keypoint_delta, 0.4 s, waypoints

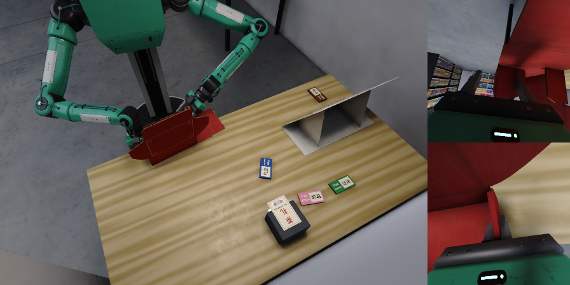R -336 971 586, 18 93 -32, -86 -1 -51, 9. L -186 948 795, -71 58 -41, 50 -1 -87, 75. Base. Camera 1777, -3 83 55, 100 3 0

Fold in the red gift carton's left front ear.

R500502500495501499503501504 L470501483479499534519499465
